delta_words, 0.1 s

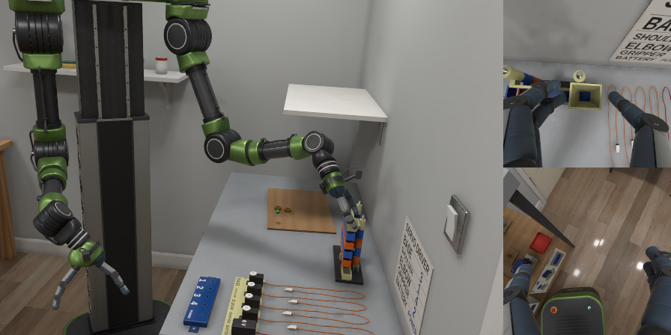R -380 747 1024, 21 87 -45, -90 0 -43, 126, tips 0 -88 137, 12 87 139, -12 87 139. L 325 564 1217, 52 85 -10, -16 -2 -99, 66, tips 0 40 145, 12 -46 147, -12 -39 147. Base. Camera 1556, 2 33 94, 100 -5 0

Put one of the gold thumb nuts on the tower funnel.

R right 0t500500500i500500500m500500499 L left 15 up 34 away 28 tipaway 11 cw 11 tipright 2 close 4t500500500i500506500m500500500 B500500500
